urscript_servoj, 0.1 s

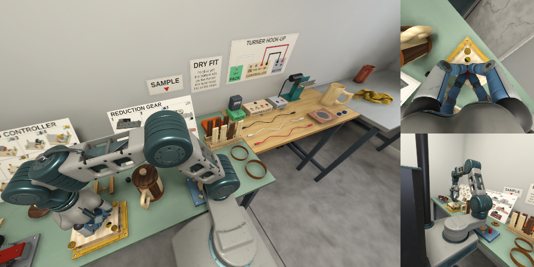R joints 6 -89 24 84 1 72 -7, 276 400 145, 0 -1 -100, 0 100 -1, 10, tips 0 -14 157, 15 0 157, 0 15 157, -15 0 157. Torso joints 575. Base. Camera 15 134 699, 65 -26 -71, -37 -93 0
servoj([0.1070, -1.5604, 0.4148, 1.4733, 0.0087, 1.2602, -0.1288])
rq_move(239)
set_thumb([0.000, -0.014, 0.157])
set_index([0.015, 0.000, 0.157])
set_middle([0.000, 0.015, 0.157])
set_ring([-0.015, 0.000, 0.157])
set_torso([0.575])
set_base([0.000, 0.000, 0.0000])

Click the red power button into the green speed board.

rq_move(255)
set_thumb([0.001, 0.000, 0.149])
set_index([0.002, 0.001, 0.150])
set_middle([0.003, -0.007, 0.144])
set_ring([0.002, 0.001, 0.148])
set_base([0.000, 0.000, 0.0001])
